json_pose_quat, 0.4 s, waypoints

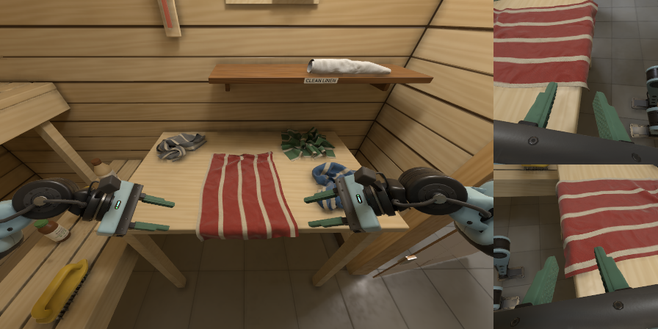R 436 -161 908, 18 76 -62, 96 -1 27, 48. L 438 206 886, 18 -77 -62, -96 0 -28, 48. Base. Head 0 42. Camera 211 0 1264, 75 0 -67, 0 -100 0
{"right": {"position": [0.436, -0.161, 0.908], "rotation": [0.204, -0.597, -0.675, -0.382], "gripper": 0.048}, "left": {"position": [0.438, 0.206, 0.886], "rotation": [0.206, 0.592, -0.677, 0.386], "gripper": 0.048}, "base": [0.000, 0.000, 0.000], "head": [-0.001, 0.732]}

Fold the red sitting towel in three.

{"right": {"position": [0.439, -0.161, 0.907], "rotation": [0.206, -0.598, -0.674, -0.381]}, "left": {"position": [0.441, 0.205, 0.885], "rotation": [0.207, 0.593, -0.676, 0.384]}, "base": [0.003, 0.000, 0.000], "head": [-0.004, 0.732]}
